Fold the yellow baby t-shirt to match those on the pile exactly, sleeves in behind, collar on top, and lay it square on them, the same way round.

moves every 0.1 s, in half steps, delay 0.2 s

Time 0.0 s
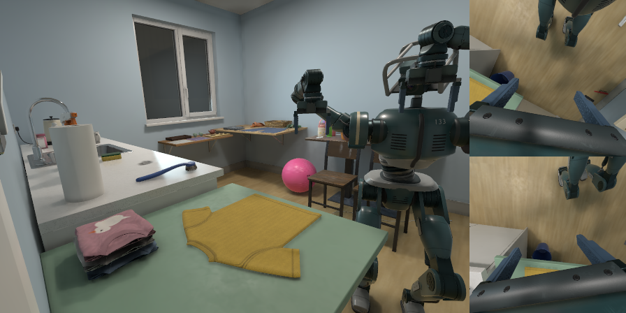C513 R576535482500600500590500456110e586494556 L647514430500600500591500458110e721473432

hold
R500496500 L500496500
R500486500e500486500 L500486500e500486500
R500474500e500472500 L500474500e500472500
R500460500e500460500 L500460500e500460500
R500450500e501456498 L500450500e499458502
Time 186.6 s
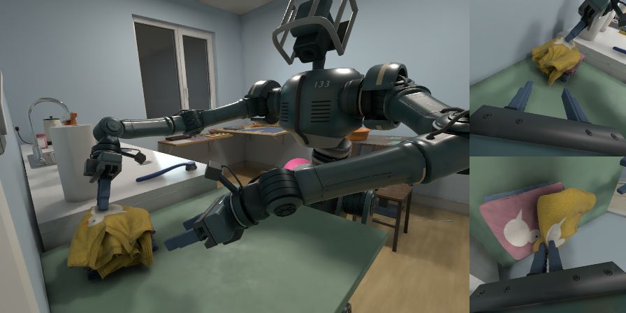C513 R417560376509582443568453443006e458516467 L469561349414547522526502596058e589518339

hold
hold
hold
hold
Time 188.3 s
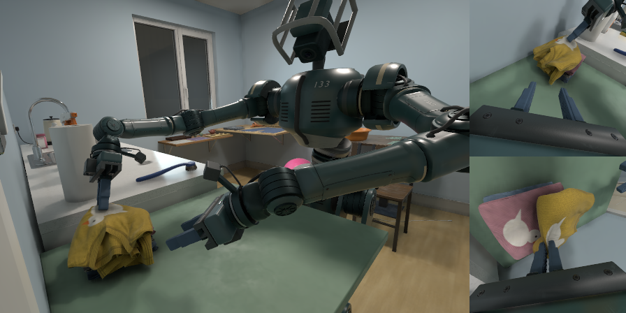C513 R417560376509582443568453443006e458516467 L470562348415548523526500597042e590518339

R515482487 L587502489496524493500
R519478483501500501500 L600502491497528492500e572498494
R519476483503502503500 L604502492496532490500e565490496
R524472478504502504500 L598504496494534492500e557492499
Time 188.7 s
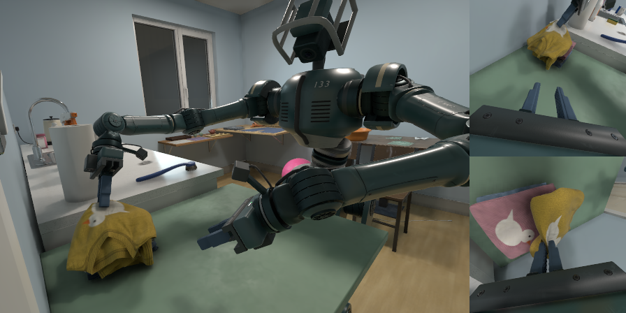C513 R420556373509582444568454443006e458514466 L486562346421552533540501592030e601520337

R526468475506500506500 L586504502490532496500e545492499
R529464472507500507500 L572504505486530503500
R532464470509500511500 L564502508482528510500
R539462465509498511500 L560504510479526516500
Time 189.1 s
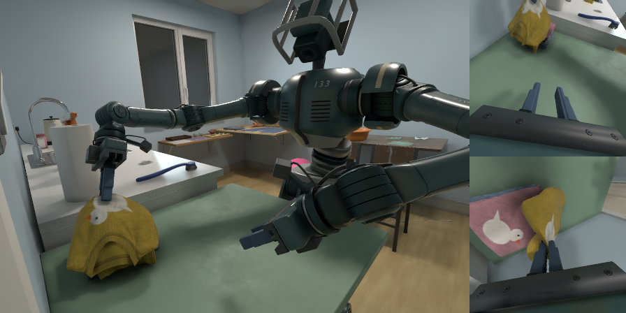C513 R425550369506584447569458441006e459511464 L506563345433557547559504580030e614518337

R544464462509498511500e513464463 L560502510478526517500
R546468461509498511500 L557504510479526516500
R549470458507496510500 L554504513479526516500
R549478461507494507500 L553504514479526516500
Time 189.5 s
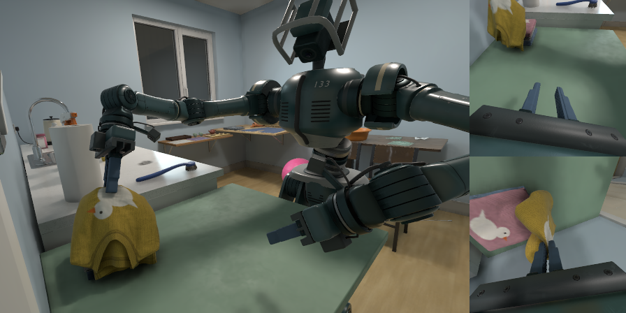C513 R433543361499588452573468440006e461505458 L518563347436558551572522566030e624518338

R547484468506490508500 L550504514478524517500
R546492478503486506500 L548504516478524517500
R546496483502480504500 L546504519479526516500
R544496486501476501500 L541506520479526516500
